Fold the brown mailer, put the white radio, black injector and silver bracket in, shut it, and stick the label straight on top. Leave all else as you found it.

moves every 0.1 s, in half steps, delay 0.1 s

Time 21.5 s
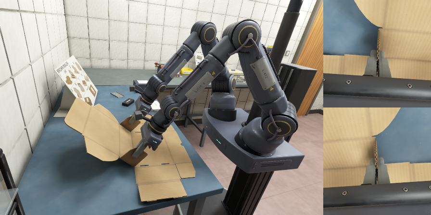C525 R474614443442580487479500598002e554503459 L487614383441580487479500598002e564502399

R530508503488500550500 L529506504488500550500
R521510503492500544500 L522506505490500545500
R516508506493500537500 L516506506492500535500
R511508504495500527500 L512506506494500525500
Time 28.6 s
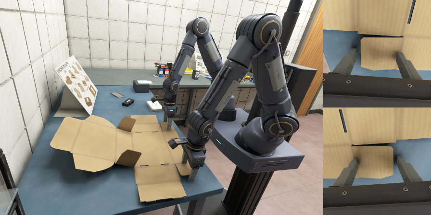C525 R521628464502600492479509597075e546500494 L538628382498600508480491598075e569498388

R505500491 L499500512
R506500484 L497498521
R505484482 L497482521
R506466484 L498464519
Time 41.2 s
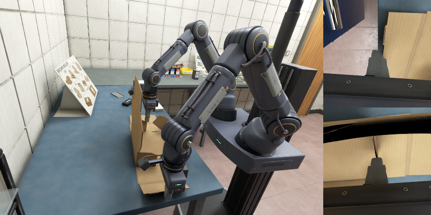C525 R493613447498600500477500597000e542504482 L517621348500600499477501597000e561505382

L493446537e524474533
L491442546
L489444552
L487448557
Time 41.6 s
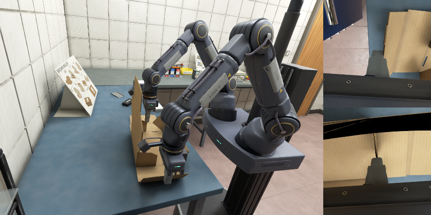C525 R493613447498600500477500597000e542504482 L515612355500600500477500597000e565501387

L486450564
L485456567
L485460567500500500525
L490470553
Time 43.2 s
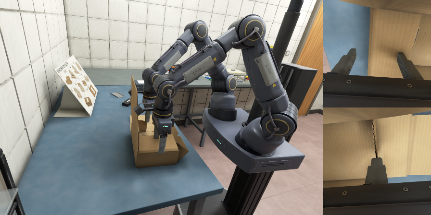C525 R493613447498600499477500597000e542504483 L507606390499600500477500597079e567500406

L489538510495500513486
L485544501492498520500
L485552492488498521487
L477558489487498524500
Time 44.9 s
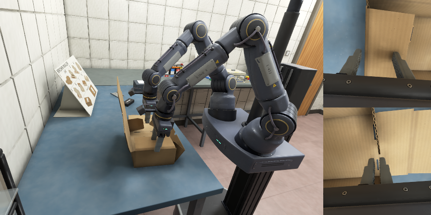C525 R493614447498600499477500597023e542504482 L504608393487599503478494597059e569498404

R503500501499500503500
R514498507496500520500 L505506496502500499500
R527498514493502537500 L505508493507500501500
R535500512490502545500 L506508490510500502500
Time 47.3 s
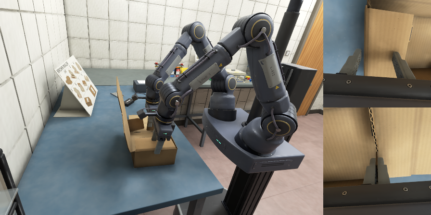C525 R496621448500600500478500597002e539507483 L504609392485598511479486597059e569497397

R500500500500500496500
hold
R502500499
hold
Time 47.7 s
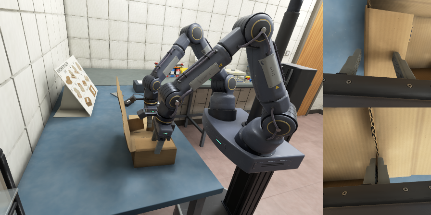C525 R496621448502600500478500597002e538507483 L504609392485598511479486597059e569497397

hold
R505490502497500517500
R509482505492500530522
R509486505494500525500
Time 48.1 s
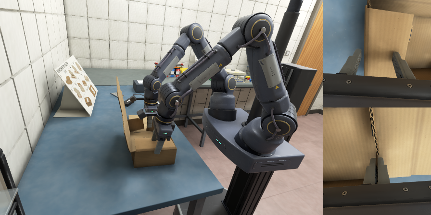C525 R497620448494600499477500597002e543503484 L504609392485598511479486597059e569497397

hold
hold
hold
hold
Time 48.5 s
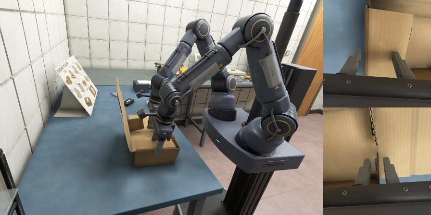C525 R497619449487599497477500597024e544502483 L504609392485598511479486597059e569498397

R500498500
R490506498501500493500
R481514498502500486500
R476518496505500482500
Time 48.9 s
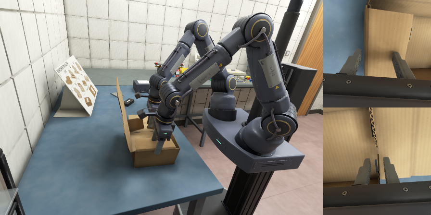C525 R495621449493600498477500597024e541505484 L504609392485598511479486597059e569498398

R478516495504500485500
R488508497502500490500
R496502500
hold
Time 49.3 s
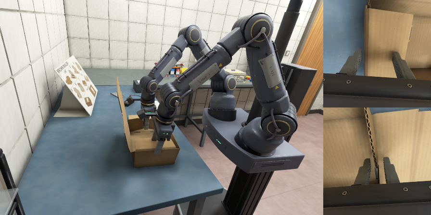C525 R492623448500600500477500597024e536509483 L504609392485598511479486597059e569498397

hold
R503498501500500500476
hold
hold
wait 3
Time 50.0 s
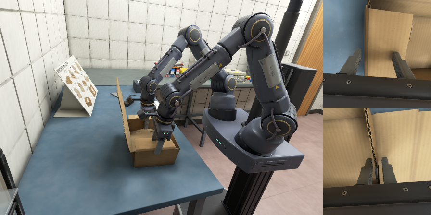C525 R492623448500600500477500597010e536509483 L504609392485598511479486597059e569498398

hold
R500504500
R499508498
R501514497
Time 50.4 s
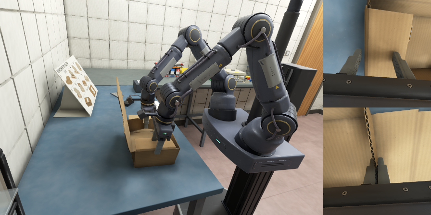C525 R492623448500600500477500597002e536510483 L504609392485598511479486597059e569498398

R501520497
R501526497
R500528500
R500526500
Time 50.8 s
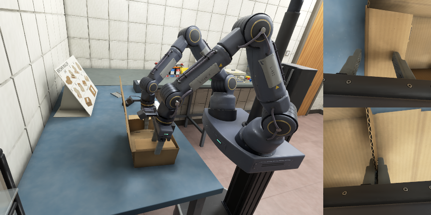C525 R492624447500600500477500597003e535510482 L505610392485598511479486597059e569498398

R500526500
hold
R501520502500500500500
hold
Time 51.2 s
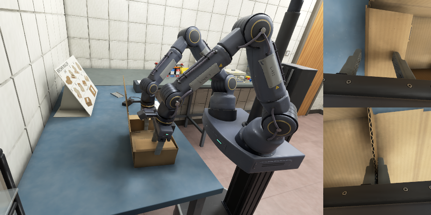C525 R492625447500600500477500597003e535511482 L505610392485598510479487597059e569498398

hold
R501520502500500500507
R501522502500498500500
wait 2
R501510502
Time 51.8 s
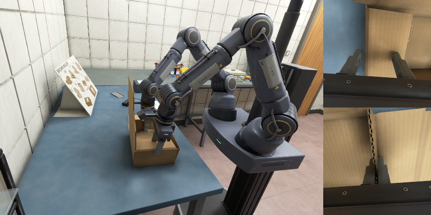C525 R492627447500600500476500597003e534512481 L505610392485598510479487597059e569498398

hold
hold
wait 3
R502492504500500500490
R500480504500500500511
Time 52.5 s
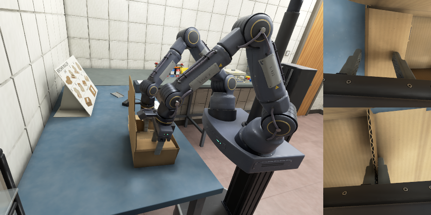C525 R492627447500600500476500597003e535511481 L505610392485598510479487597059e569498398

R499480503
hold
R501494497497500499500
hold
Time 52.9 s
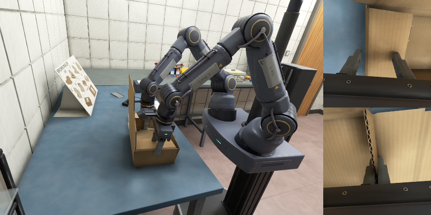C525 R491625448499600502476498597003e535510481 L505609392485598510479487597059e569498398

R503500501
R503500501
R503492501
R502484504
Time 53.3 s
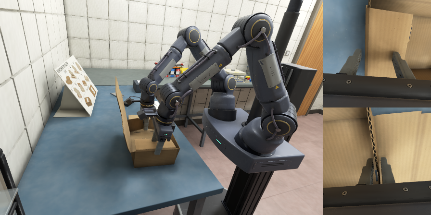C525 R491624447500600500476500597014e535510482 L505609392485598511479487597059e569498398

R502486504
hold
hold
R502500499500500500486
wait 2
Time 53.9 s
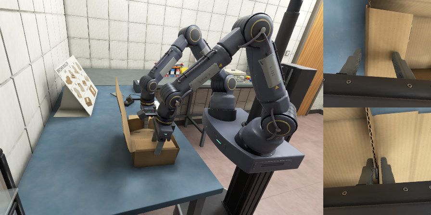C525 R491622448500600500476500597014e536509483 L505609392485598511479487597059e569498398

hold
hold
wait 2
R503506501
R502514499
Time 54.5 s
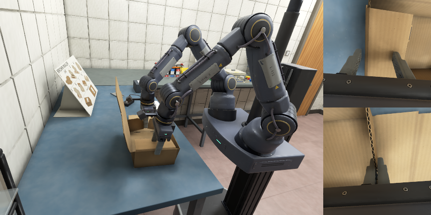C525 R491622448500600500476500597002e536509483 L505609392485598511479487597059e569498398

R502522499
R502528499
R500536500
R501542502
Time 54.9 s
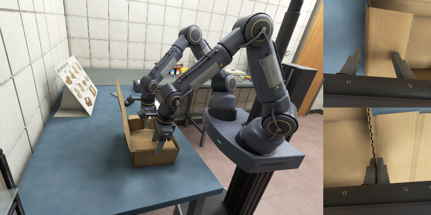C525 R491623447499600500476500597002e536509482 L505609392485598510479487597059e569498398

R501544502
R502550504
R504550503
R505540502
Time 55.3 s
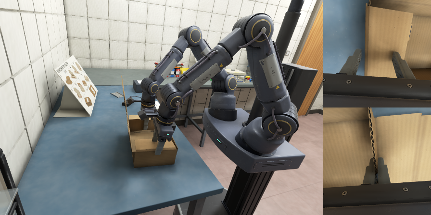C525 R491625447496600499476500597003e535511481 L505610392485598510479487597059e569498398

R506540504
hold
R506538504
hold
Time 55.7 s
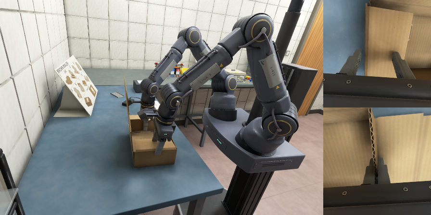C525 R491626447497600499476500597003e535511481 L505609392485598510479487597059e569498398

hold
L495506503495500498500
L488510503490498498500
L486514502487498500500
L487516500485498501497
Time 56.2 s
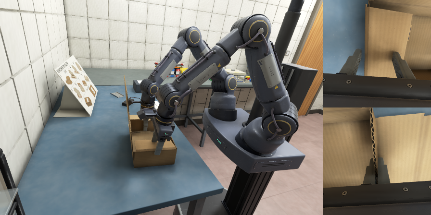C525 R491626446497600499476500597002e535511481 L504610392486599507479490597059e567499400

L488520497485498505500
L487522495486498509500
hold
L496506497
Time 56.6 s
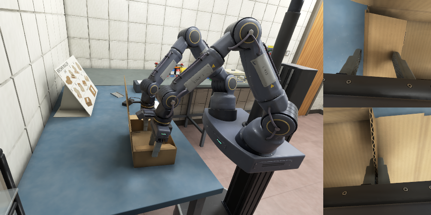C525 R491626447497600499476500597002e535511481 L502615392482598496478500598056e565502408

hold
hold
hold
hold
L490508498496500511495
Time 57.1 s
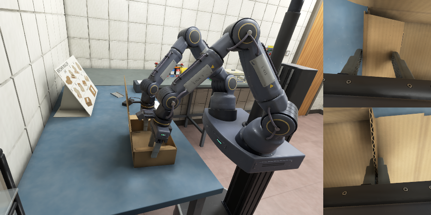C525 R491626447497600499476500597002e535511481 L502615391482598496478500597056e565502408

L481516493494500520487
L480520490493500523500
L481520487495500522478
L482520486494500525500
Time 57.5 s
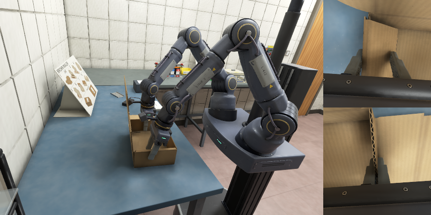C525 R491626447497600499476500597002e535511481 L498618389467594492477500597036e564502407

L484518490493498523500
L500518487482492518500
L516514483470486512505
L514508482463482511500
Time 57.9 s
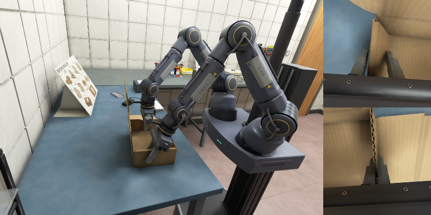C525 R491626446497600499476500597003e535511481 L498622386456587479472509596035e563505416

L503502479462480509509
L497500479468482507500
L495498485474484506460
L497500484484490503460
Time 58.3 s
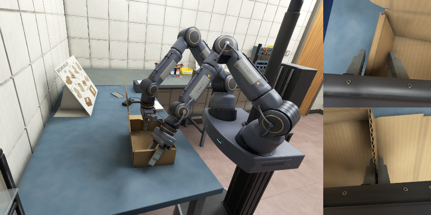C525 R491626447498600499476500597003e535511481 L498621384455576454459528587045e567521446

L498504487494496501460
hold
L500504491499498498460
L498506496499498498490
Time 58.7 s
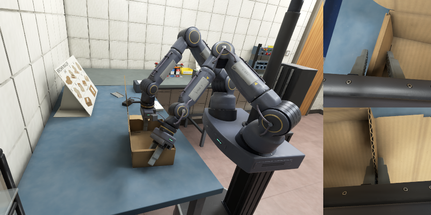C525 R491626447498600499476500597002e534511481 L499621383454575453459529586033e567522447

L499506494496496497490
L499506494496494497490
L499506494495492498490
hold
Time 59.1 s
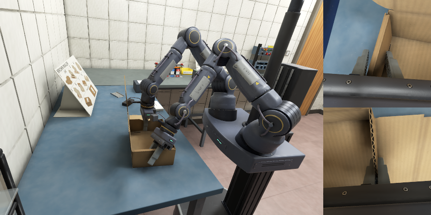C525 R491626447498600499476500597002e535511481 L499621383453576455460527588031e567520445

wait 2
L499508494494492496508
hold
L499512494
L499518494
L499526494494492496508
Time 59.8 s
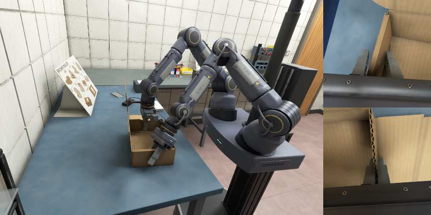C525 R491626447498600499476500597002e534512481 L499621383454576454460528587033e567521446

L499532494497494499508
L499538494497496499508
L500538496497496499508
L500536496497494499508
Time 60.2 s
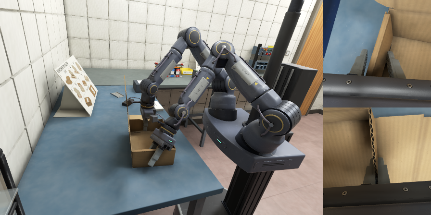C525 R491626447498600499476500597002e534512481 L498622382454575453460529587037e566523447

L499532498498496501510
L497530499498496501506
L496526500
L494528501
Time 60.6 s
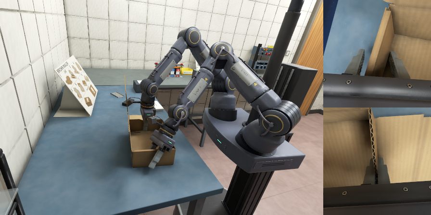C525 R491626447498600499476500597002e534512481 L499624382457577453459530586048e565524447

L494530501
L494532501
L494534501
L494534501
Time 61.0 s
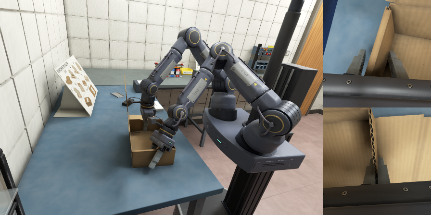C525 R491626447498600499476500597002e534512481 L499624382458577453460531586044e565524446

hold
hold
L487518500495500509503
L480506501495502509500
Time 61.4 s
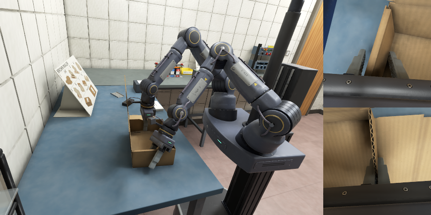C525 R491626447498600499476500597002e534512481 L499624382458578453460531586044e565524446

L479498499496502511500
L485496496500502509496
L495498503512508503500
L502502513525516497500
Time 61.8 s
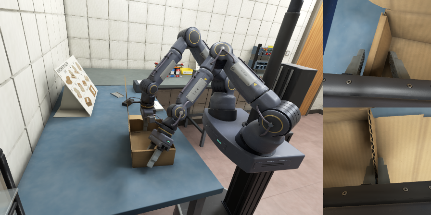C525 R491626447498600499476500597002e535512481 L497623383455576453460530587047e565523446

L506506517534520493492
L503508516535520490492
L492508506532518489500
L480508501529514491492
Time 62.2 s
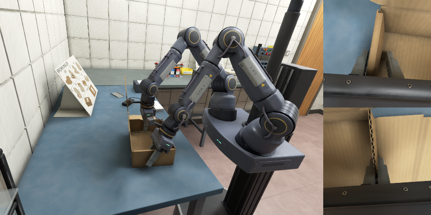C525 R491626447498600499476500597002e535511481 L497624386456587480475510596032e561506410

L482504495518508496500
L494506496506504499492
L500512500
L501518502500500500493
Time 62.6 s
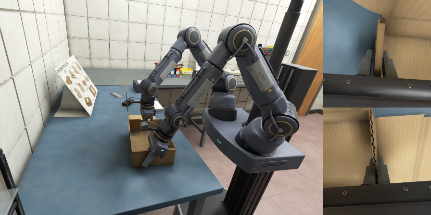C525 R491626447498600499476500597002e534511481 L495625385457590491480500598016e559506399

hold
L500516500500500500496
hold
hold
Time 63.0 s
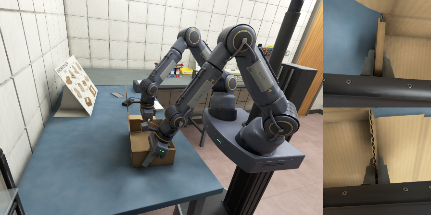C525 R491626447498600499476500597002e534512481 L495626385457590491480500598009e559506399

R506520504
R506508504502500495514
R508504503
hold
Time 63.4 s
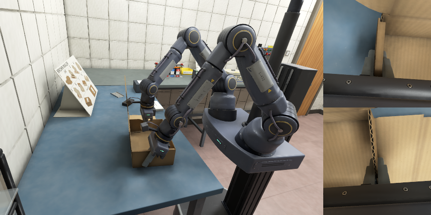C525 R491626447498600499476500597002e535511481 L495626385457590491480500598009e559506399

hold
hold
hold
R504496500
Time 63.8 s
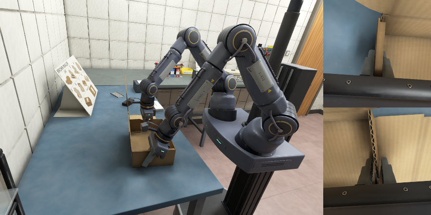C525 R491626447500600500476500597017e534512481 L495626385457590491480500598009e559506398

R503458501500502500500
R503418501500504500500
R502400504500504500500
R497408517500504500494 L501516502500498500500
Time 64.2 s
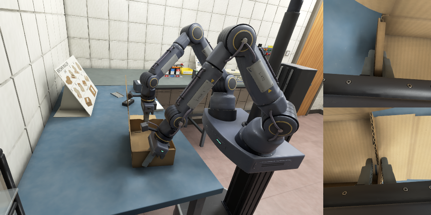C525 R492612448500600500478500598016e540505485 L495626385457590491481500598009e559506398

R488444559
R479478601500502500491
R475500625
R475506629500500500495
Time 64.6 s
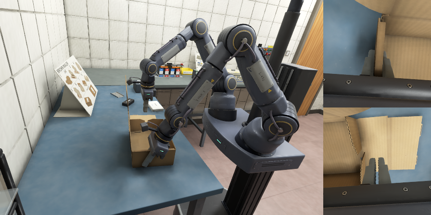C525 R488605465499600500480500598005e544501496 L495626385457590491480500598009e559506398

R475520625
R478536608
R484564578502500499500
R490588553
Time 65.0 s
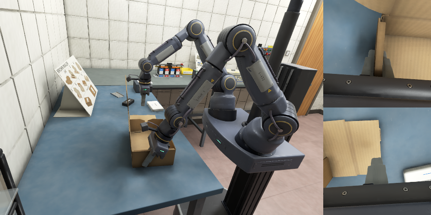C525 R483611487500600500480500598000e543503505 L495626385457590491480500598009e559506398

R495588522
R502574504
R505540487
R508512479
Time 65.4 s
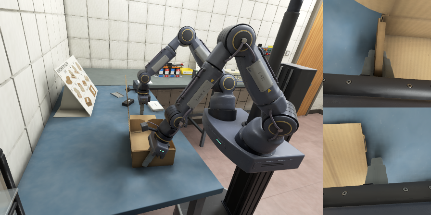C525 R483628491500600500480500598000e534512505 L495626385457590491480500598009e559506399

R506490480
R504480485
R503474488
R503470483
